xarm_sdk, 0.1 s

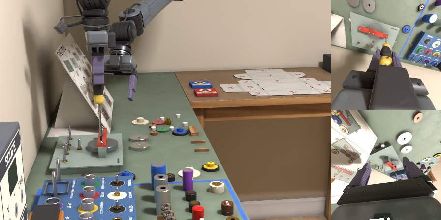R 303 202 127, 16 52 -84, -95 30 1, 90. L 338 445 235, 1 0 -100, -11 99 0, 31. Base. Camera 267 1793 526, -7 -96 -27, -100 8 -2
right.set_servo_cartesian([302.9, 202.0, 127.4, 179.5, 33.1, -107.6])
right.set_gripper_position(816)
left.set_servo_cartesian([338.2, 444.7, 235.4, -179.8, 0.8, -173.4])
left.set_gripper_position(282)
base.move(0.0, 0.0, 0.0)

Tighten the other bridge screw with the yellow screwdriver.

right.set_servo_cartesian([302.6, 202.0, 127.1, 179.5, 33.1, -107.6])
left.set_servo_cartesian([338.1, 445.9, 235.4, -179.8, 0.8, -144.9])
left.set_gripper_position(3)
